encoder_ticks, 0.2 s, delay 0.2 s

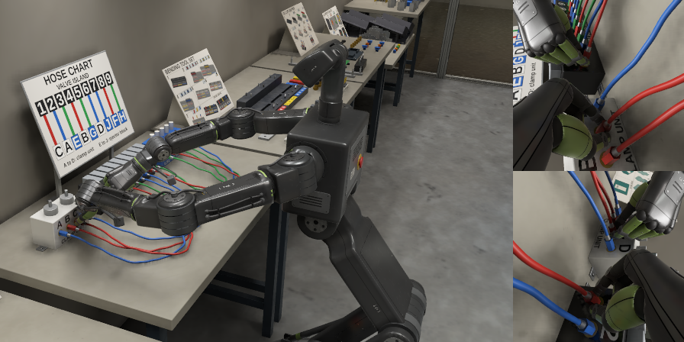R joints 81 -4 -93 49 72 -30 -36, 662 148 900, 63 -3 -77, 8 100 3, 0, tips 10 37 123, 17 58 125, 6 45 63, -10 43 56, -22 42 51. L joints 78 50 -86 65 123 -40 -101, 663 298 900, 61 4 -79, -12 99 -4, 1, tips 15 -36 124, 16 -58 126, 7 -45 62, -10 -43 56, -22 -42 51. Torso joints 394. Base. Camera -326 1544 1804, 31 -85 -43, -93 -36 5
2969,2003,988,2611,2865,1711,1635,0,10,37,123,17,58,125,6,45,63,-10,43,56,-22,42,51,2932,2616,1072,2788,3447,1591,901,1,15,-36,124,16,-58,126,7,-45,62,-10,-43,56,-22,-42,51,394,0,0,2048

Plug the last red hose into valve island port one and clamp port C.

2964,1982,1003,2560,2906,1708,1574,0,20,60,114,21,34,114,6,45,63,-11,43,56,-21,41,51,2932,2613,1073,2781,3449,1587,899,0,14,-34,124,16,-59,126,7,-45,63,-11,-43,56,-21,-41,51,394,-1,0,2048
